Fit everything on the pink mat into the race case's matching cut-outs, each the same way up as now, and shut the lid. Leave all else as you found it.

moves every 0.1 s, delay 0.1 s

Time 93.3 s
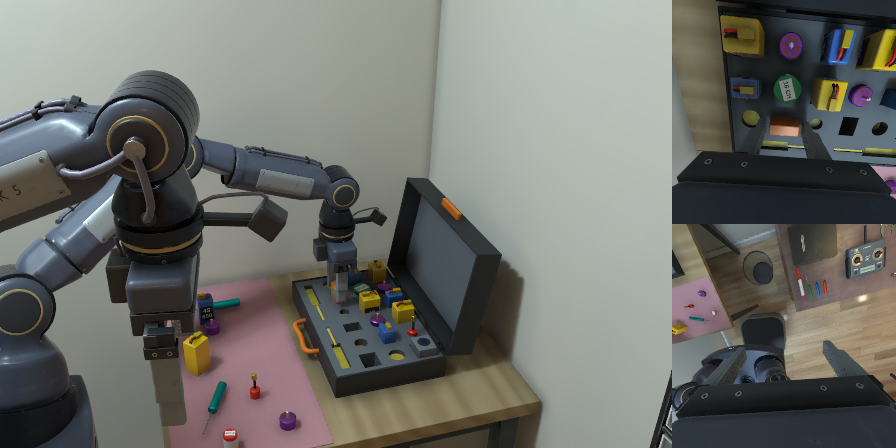C528 R466606375500600500512500401110e393575372 L502702552500600500528500404050e432618528

L467483492500511500500
L453493488500517500492
L446497487500521500500
L444498487500523500500
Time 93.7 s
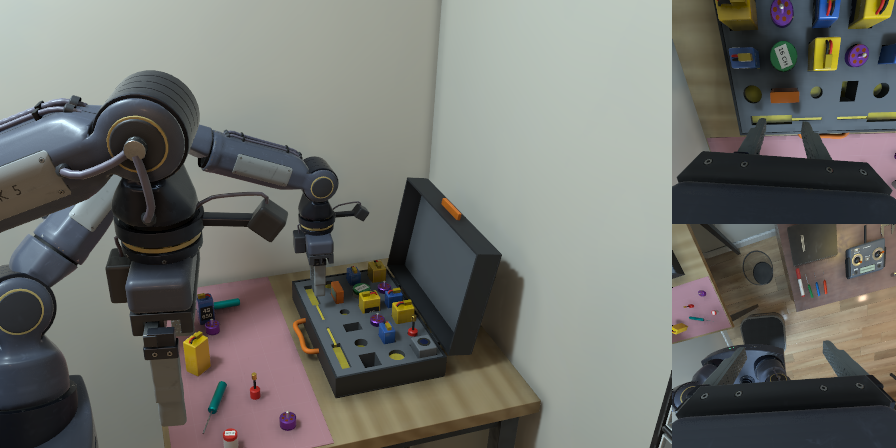C528 R466606374500600500512500401110e393575372 L490697549500600500513500401050e421606528

L444499487500524500500
L445499487500525500500
L446499487500525501500
L445501486499524501500
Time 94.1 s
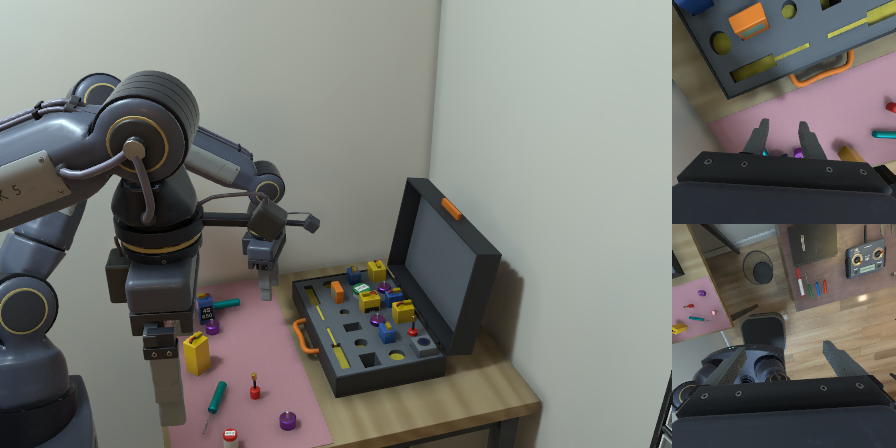C528 R466606375500600500512500401110e393575372 L463697543501600501474501404042e399592525

L448506487499521500500
L452512488500519500500
L468517492500514501500
L483518496500508501500
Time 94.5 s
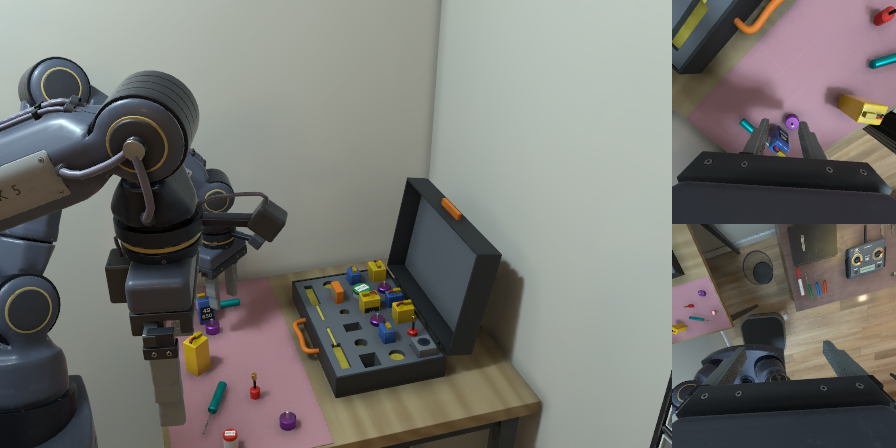C528 R466606374500600500512500401110e393575372 L443701538501600500446501416042e389587522

L494512498500504500500
hold
L499499500500500500500
L499499500
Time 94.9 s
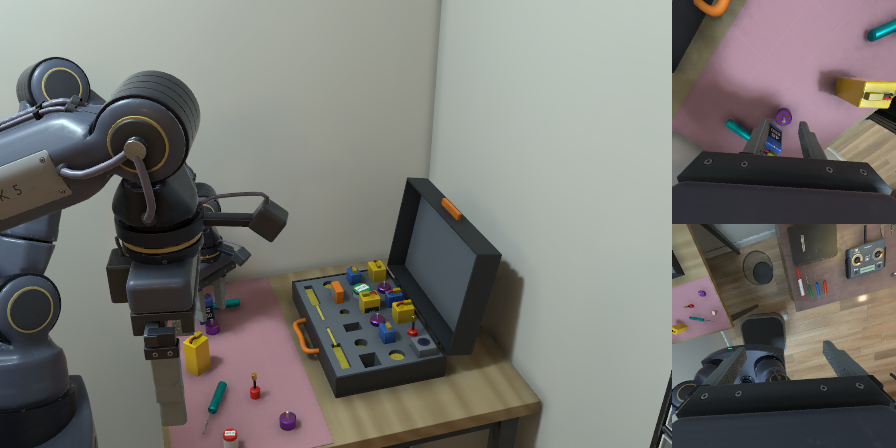C528 R466606375500600500512500401110e393575372 L441705537501600500442500419042e390588523

hold
hold
L499507500
L499516500
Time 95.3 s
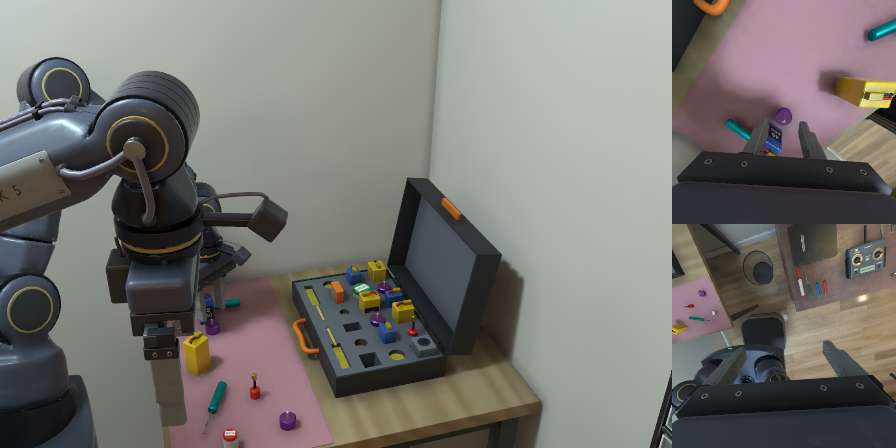C528 R466606374500600500512500401110e393575372 L441705537500600500442500418042e390588523

L499519500e509510512
L500516500500499500477
L499510499
L499505499
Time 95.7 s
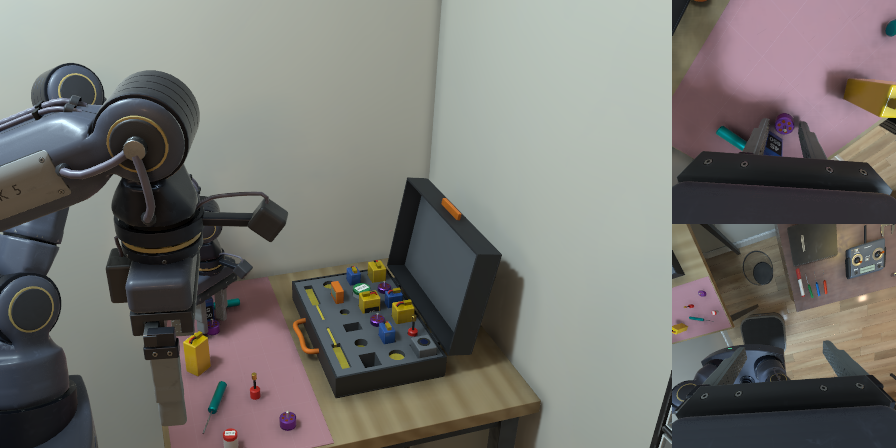C528 R466606375500600500512500401110e393575372 L441713538500600500443500418042e393592527

hold
hold
hold
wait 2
L500499500501500500490
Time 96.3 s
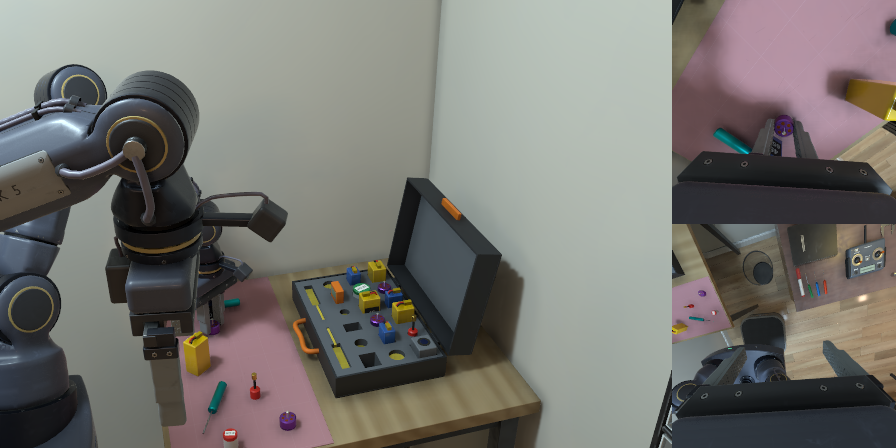C528 R466606374500600500512500401110e393575372 L441713538500600500443500418027e394592528

hold
L499499499
hold
L501491500
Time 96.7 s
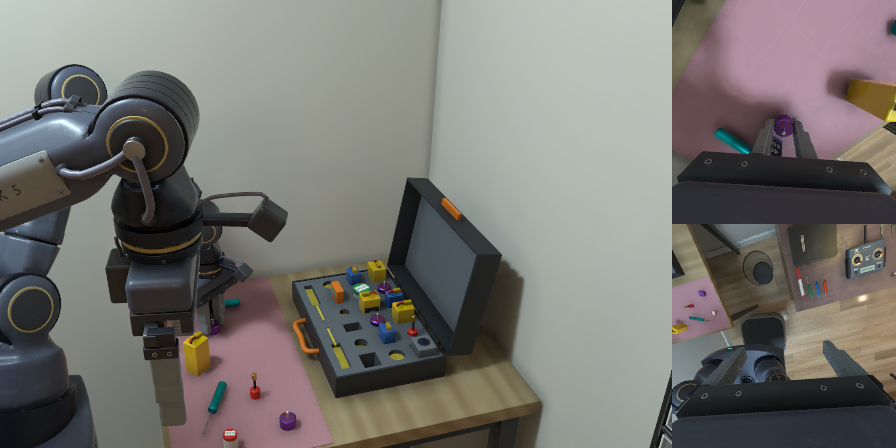C528 R466606375500600500512500401110e393575372 L441713538500600501443500418027e394592527

L504477502
L515469507500499500500
L530469514499498500500
L543477519499497500500
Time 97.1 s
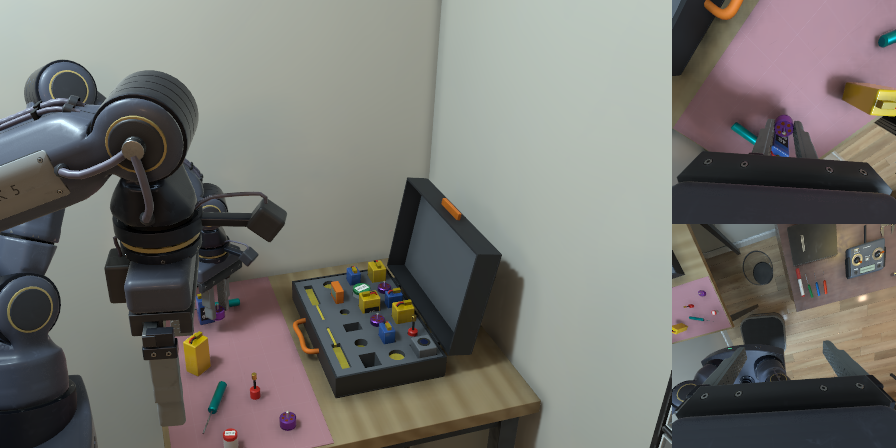C528 R466606374500600500512500401110e393575372 L445704540500600501444501417027e392590525

L549486521500497500500
L551493523500497500500
L550496523500497499500
L549498523501497499500
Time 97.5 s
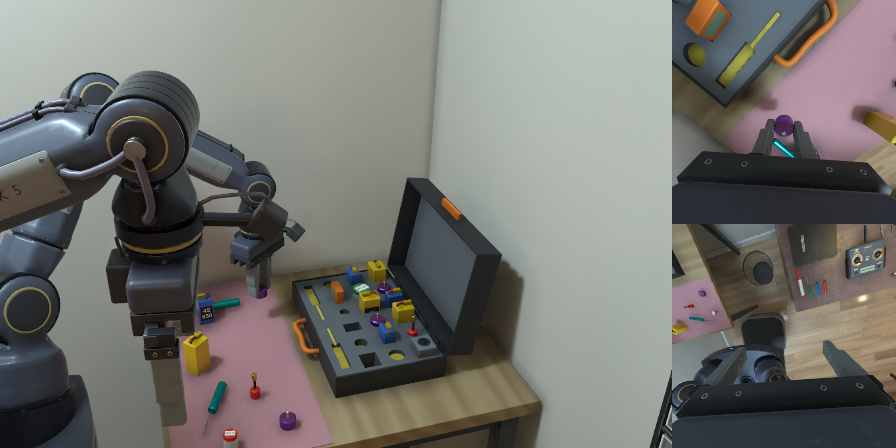C528 R466606375500600500512500401110e393575372 L466699549499600499447499415027e402596530

L551499523501497499500
L551501523501497500500
L549502523501497499500
L541504519
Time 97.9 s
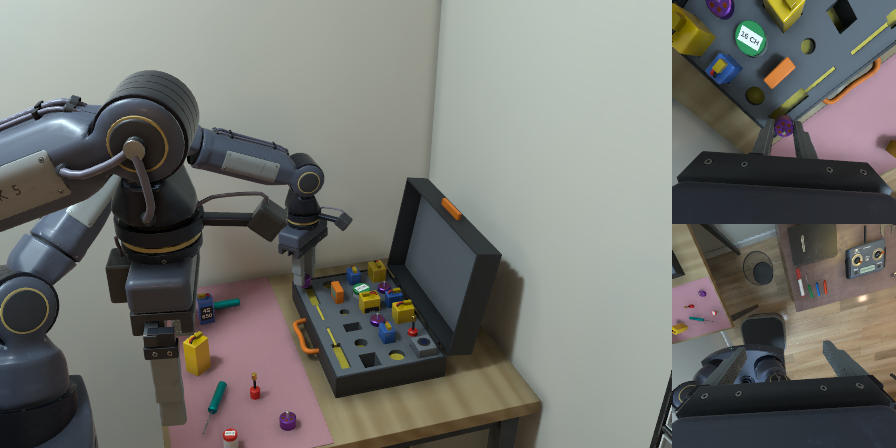C528 R466606375500600500512500401110e393575372 L488699559499600499451499413027e418610534

L527506513500499499500
L514506506
hold
hold
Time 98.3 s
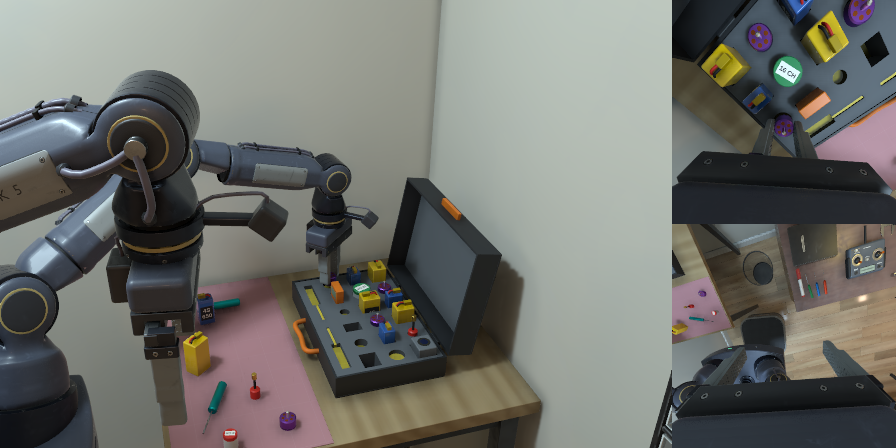C528 R466606375500600500512500401110e393575372 L498702564500600499452499412027e429622534

L499498500
hold
hold
L499501500501500501500
L499503500
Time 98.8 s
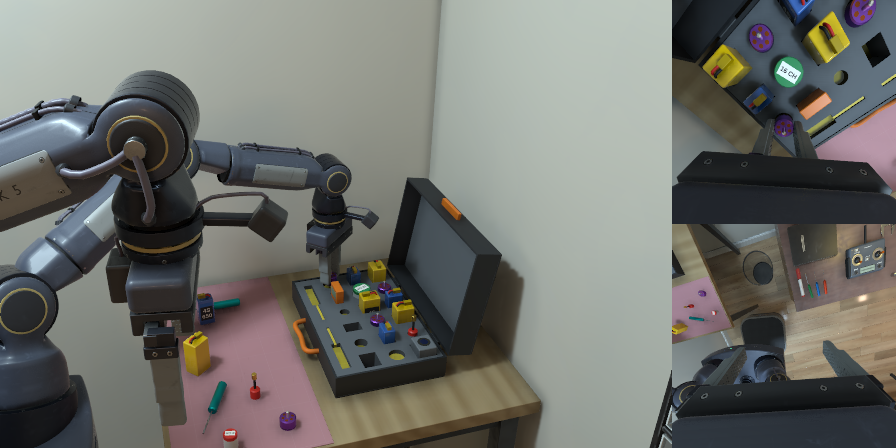C528 R466606375500600500512500401110e393575372 L498702564500600500452500412027e429622534

L500504500
L500505500
L499504499
L499503499500500500510
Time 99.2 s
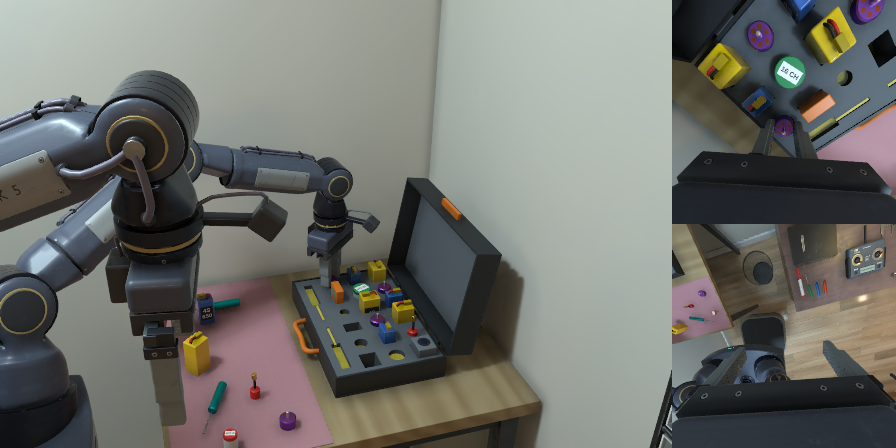C528 R466606375500600500512500401110e393575372 L499704564499600500452500412027e430624534

L499501500500500500508
L499501500
hold
hold
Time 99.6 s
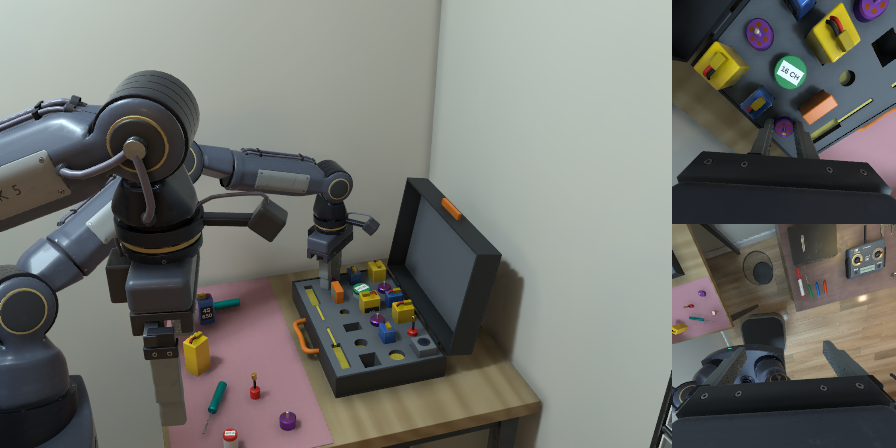C528 R466606375500600500512500401110e393575372 L499705565499600500452500412035e430624534

hold
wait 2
L496484498500498500500
L490471496500496500500
L474471492500490499500e473467500
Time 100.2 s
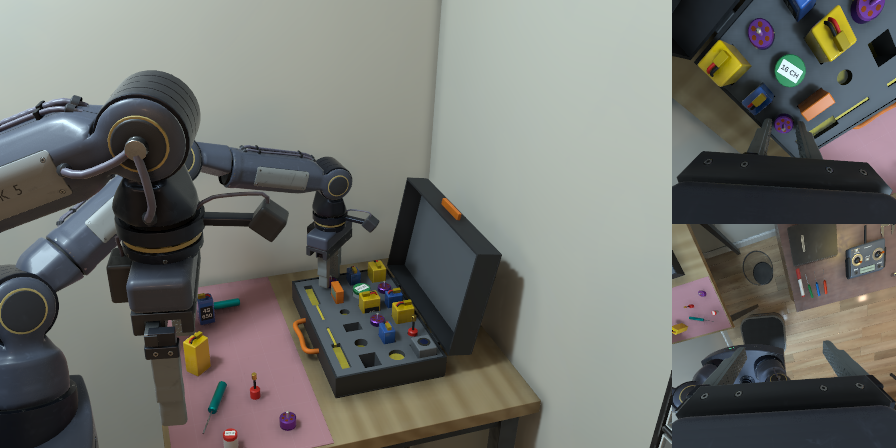C528 R467606375500600500512500401110e393575372 L498701564499600500454500411035e429623534

L457482486500484500508e462460499
L447489485500480500500
L445494484500478500500
L444497483499476500500
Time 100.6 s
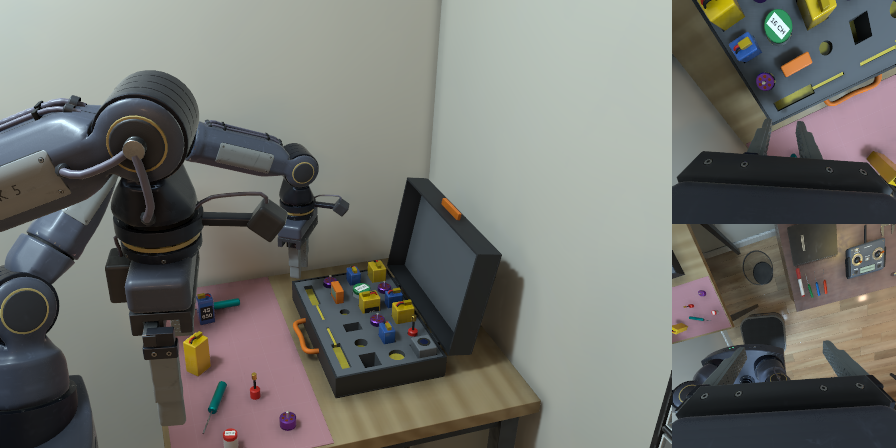C528 R466606375500600500512500401110e393575372 L480694559500600501476500403035e415607533

L445498483499475500500
L445499484499475500500
L446500484500477500500
L445501483500478501500
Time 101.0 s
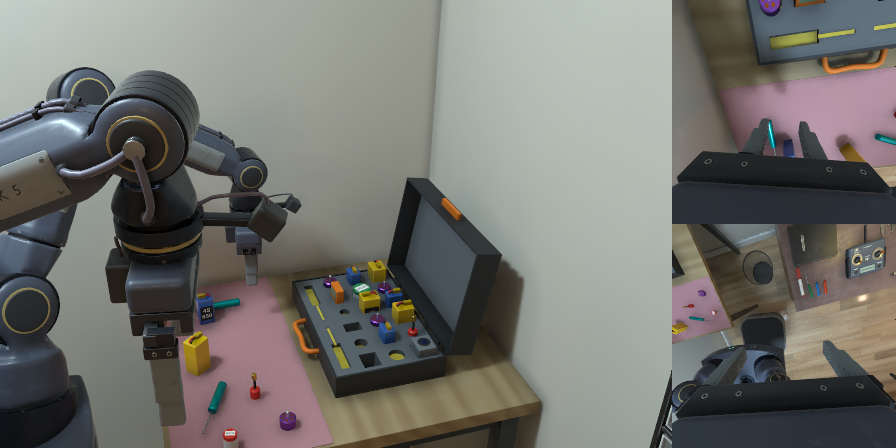C528 R466606375500600500512500401110e393575372 L457694552501600500513500401043e399593526

L450502485499482501500
L461503488499487500500
L474504492500492500500
L487503496
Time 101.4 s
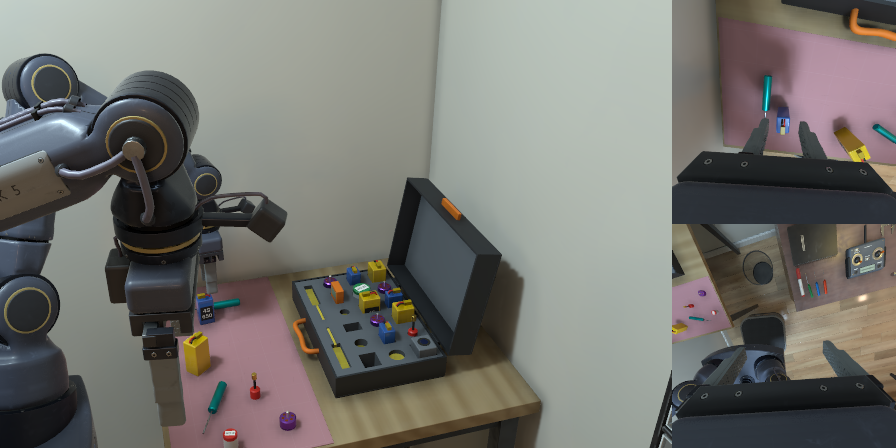C528 R466606374500600500512500401110e393575372 L437696547501600500537500407043e386585518

hold
hold
hold
hold
L499508499500499500500
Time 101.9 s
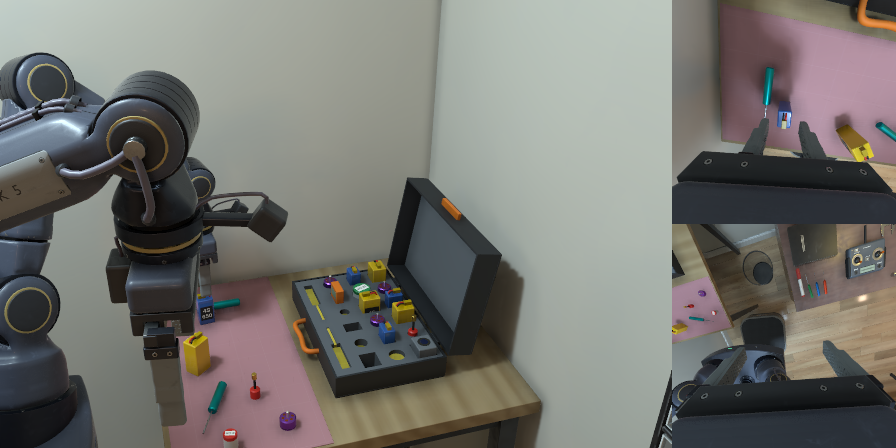C528 R466606375500600500512500401110e393575372 L436696546500600500537500407043e386585518

L499517499500498500500
L498520499
L499517500500499500471
L499512499
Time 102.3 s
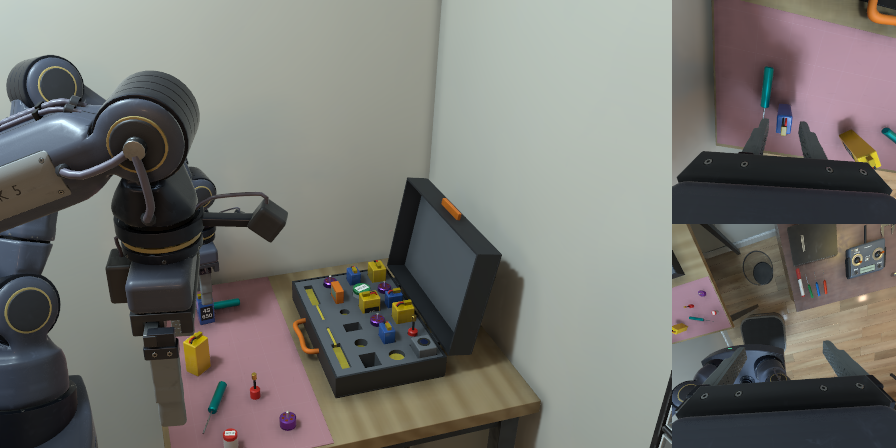C528 R466606375500600500512500401110e393575372 L436703546500600500539500408043e390587521

L499506499
hold
hold
hold
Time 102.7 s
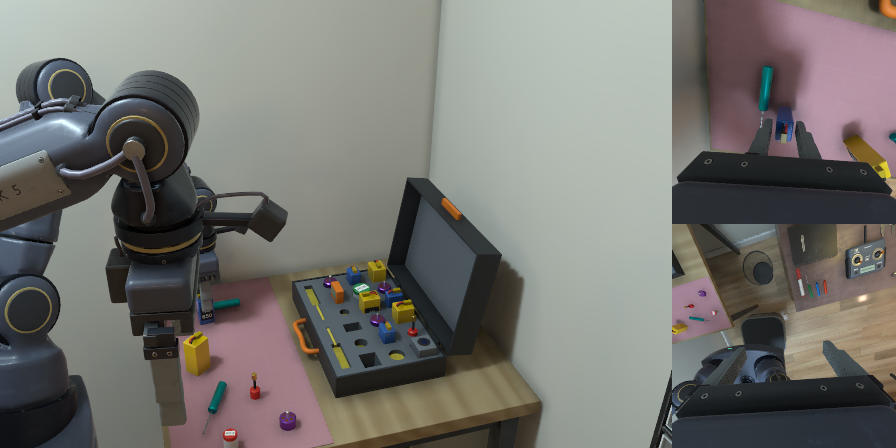C528 R466606375500600500512500401110e393575372 L436706546500600500539500408026e391588522

hold
hold
hold
L503484499
L509470497500501500500
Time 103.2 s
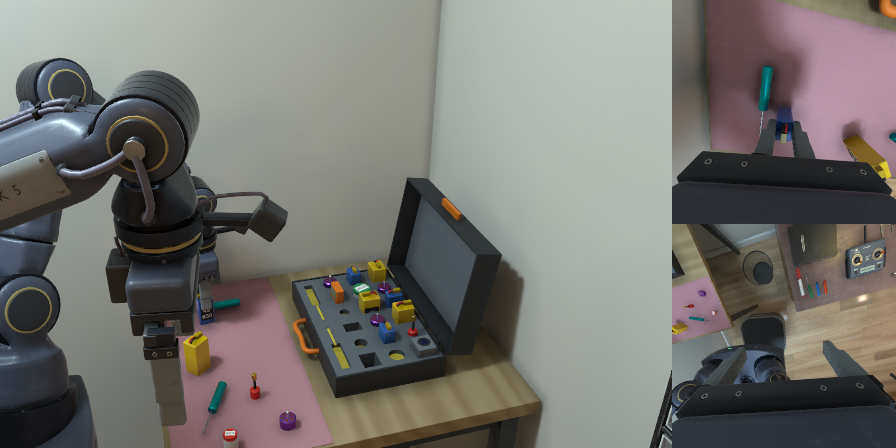C528 R466606375500600500512500401110e393575372 L436705546500600500539500408022e391588522

L525467493500502500500
L540473489500502500500
L550481486500502500500
L553489486500502499500
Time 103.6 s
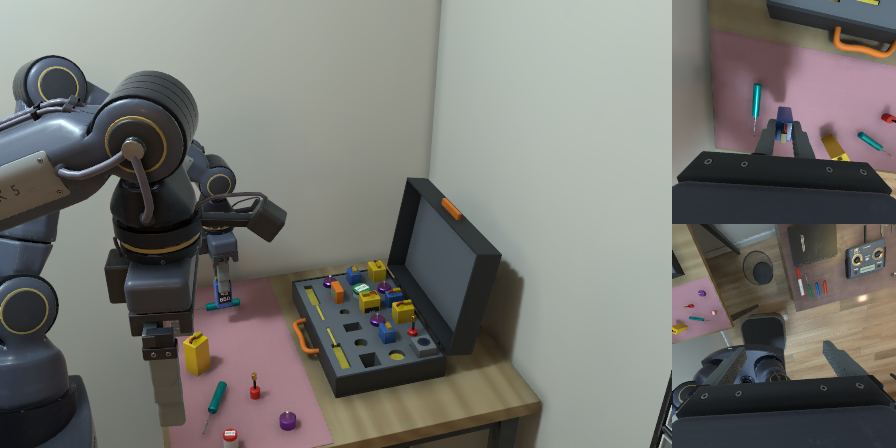C528 R466606374500600500512500401110e393575372 L449693543500600500537500407022e390586519

L553495486500502499500e532515510
L554497485500503499500
L553498486
L555499485500503500500
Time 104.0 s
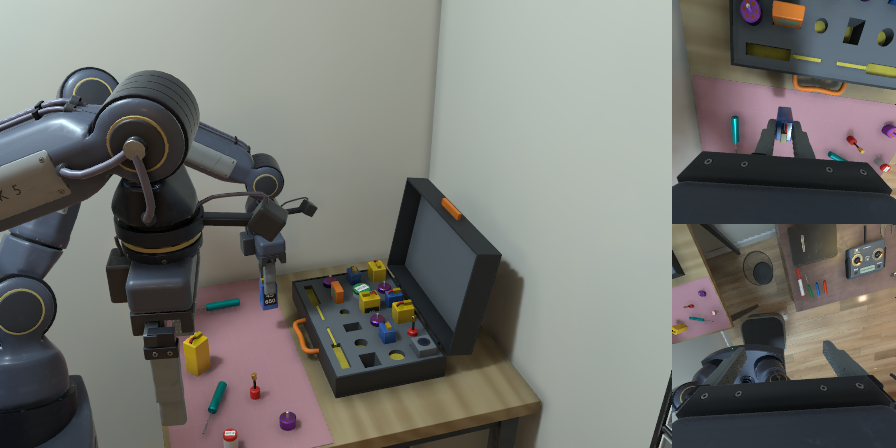C528 R466606375500600500512500401110e393575372 L472691537500600500533500406022e403592523

L555500485
L554500485500502499500
L552501486501502499500
L549502487501502499500
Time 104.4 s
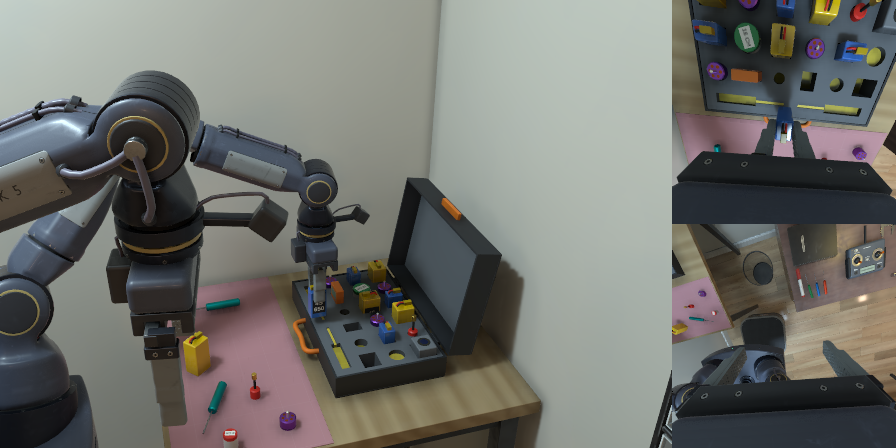C528 R466606374500600500512500401110e393575372 L495691531500600499531499405022e421602522

L536505490
L522507494500501499500
L509504498
L502501499
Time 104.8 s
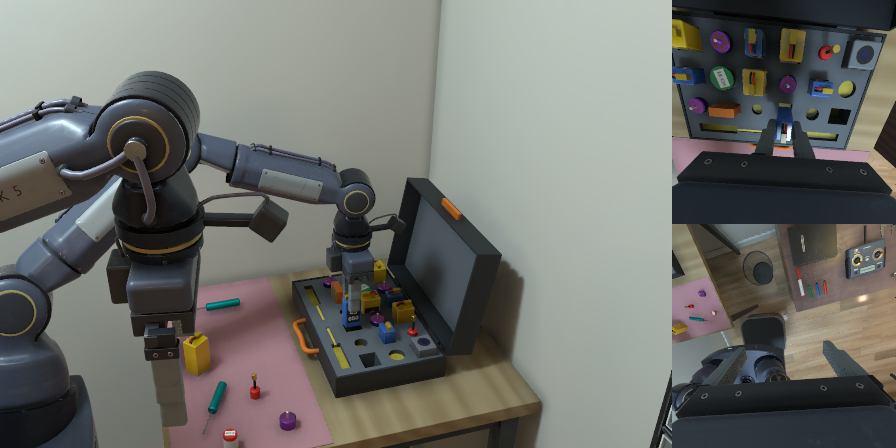C528 R466606374500600500512500401110e393575372 L509694528500600500529500404022e434611518

hold
hold
L499500500
L498502500500500501500
L498504500
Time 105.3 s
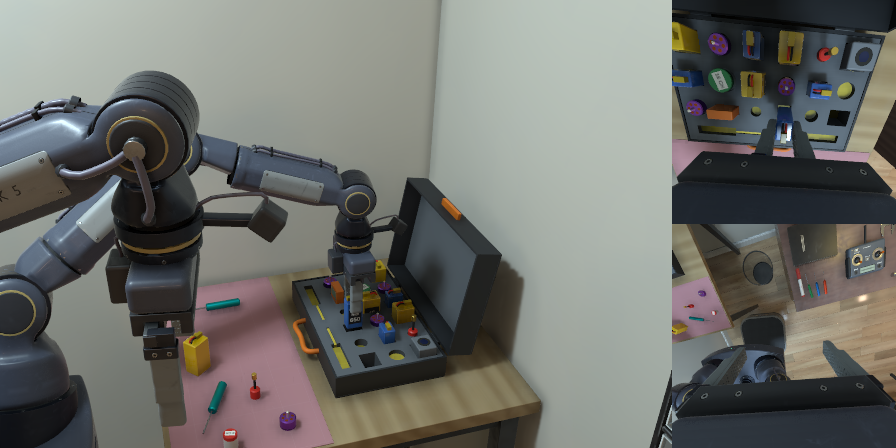C528 R466606374500600500512500401110e393575372 L509694528500600500529500404022e435612518

L499506500
L499509499
L499511499
L499511500
